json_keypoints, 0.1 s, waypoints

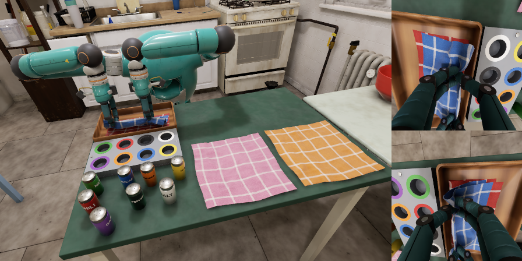R 466 -223 67, 11 0 -99, -99 -1 -11, 0, tips 0 -7 147, 12 2 146, -12 5 148. L 467 -91 68, 10 -1 -99, 99 2 10, 0, tips 0 5 146, 12 -5 148, -12 -4 147. Base. Camera 1132 -19 480, -78 12 -61, 20 98 -6
{"right": {"points": [452.2, -222.8, 185.9, 475.8, -223.1, 67.9, 456.0, -223.3, 65.6], "thumb": [0.0, -7.2, 146.5], "index": [11.5, 2.1, 145.9], "middle": [-11.5, 4.9, 148.0]}, "left": {"points": [454.6, -89.8, 187.4, 476.6, -90.5, 69.1, 456.8, -90.8, 67.0], "thumb": [0.0, 5.3, 146.3], "index": [11.5, -5.0, 148.1], "middle": [-11.5, -4.1, 146.7]}, "base": [0.0, 0.0, 0.000]}

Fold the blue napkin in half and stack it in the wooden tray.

{"right": {"points": [450.6, -222.8, 192.7, 475.7, -223.0, 74.9, 455.8, -223.2, 72.4], "thumb": [0.0, 25.8, 124.5], "index": [11.5, -19.3, 133.8], "middle": [-11.5, -23.2, 132.0]}, "left": {"points": [452.7, -89.1, 194.3, 476.0, -89.6, 76.1, 456.0, -89.9, 73.9], "thumb": [0.0, -27.2, 124.0], "index": [11.5, 22.7, 131.4], "middle": [-11.5, 19.3, 132.9]}, "base": [0.0, 1.0, 0.000]}
